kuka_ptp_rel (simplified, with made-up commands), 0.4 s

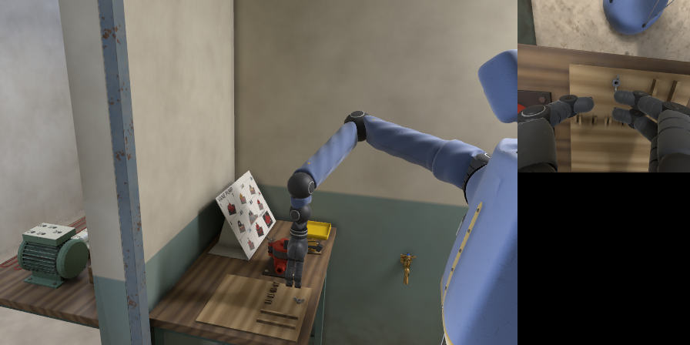R joints 100 42 -115 121 -68 -3 69, 631 -190 73, 0 5 -100, -13 99 5, 28, tips 0 -26 159, 15 24 160, -15 24 160. Torso joints 734. Base. Camera 295 1045 882, 35 -89 -30, -93 -37 1

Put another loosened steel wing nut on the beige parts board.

PTP_REL {A1 5.60, A2 4.58, A3 -0.02, A4 -7.27, A5 -3.29, A6 7.80, A7 -11.42}
SET_thumb({thumb_x 0.0, thumb_y 1.0, thumb_z -1.1})
SET_torso({t1 -2.2})
